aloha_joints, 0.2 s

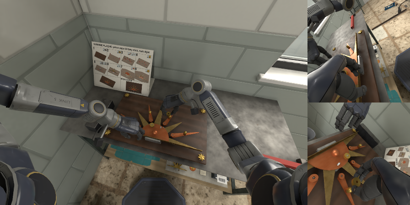R joints 34 39 -56 80 66 -83 -61, 483 -82 88, 2 3 -100, 8 100 3, 16, tips 15 30 124, 24 62 126, 6 60 125, -10 43 56, -22 42 50. L joints 40 101 -138 109 -23 15 89, 345 98 94, 0 -4 -100, 0 100 -4, 32, tips 15 -23 124, 24 -70 126, 6 -71 125, -10 -40 65, -22 -39 59. Torso joints 630. Base. Head 0 53. Camera 108 1 683, 60 0 -80, 0 -100 0
[0.705, 1.763, -2.406, 1.903, -0.395, 0.265, 1.556, 0.33, 0.015, -0.023, 0.124, 0.024, -0.070, 0.126, 0.006, -0.071, 0.125, -0.010, -0.040, 0.065, -0.022, -0.039, 0.059, 0.595, 0.688, -0.982, 1.403, 1.158, -1.445, -1.066, 0.17, 0.015, 0.030, 0.124, 0.024, 0.062, 0.126, 0.006, 0.060, 0.125, -0.010, 0.043, 0.056, -0.022, 0.042, 0.050, 0.630, 0.000, 0.000, 0.000, 0.001, 0.920]

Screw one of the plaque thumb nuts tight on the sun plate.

[0.717, 1.760, -2.406, 1.902, -0.398, 0.285, 1.547, 0.34, 0.016, -0.023, 0.124, 0.024, -0.071, 0.126, 0.006, -0.071, 0.125, -0.010, -0.040, 0.066, -0.021, -0.039, 0.060, 0.534, 0.717, -1.009, 1.373, 1.246, -1.545, -1.233, 0.01, 0.018, 0.049, 0.118, 0.022, 0.048, 0.121, 0.006, 0.054, 0.122, -0.010, 0.043, 0.056, -0.021, 0.041, 0.051, 0.630, 0.000, 0.000, 0.000, 0.001, 0.920]
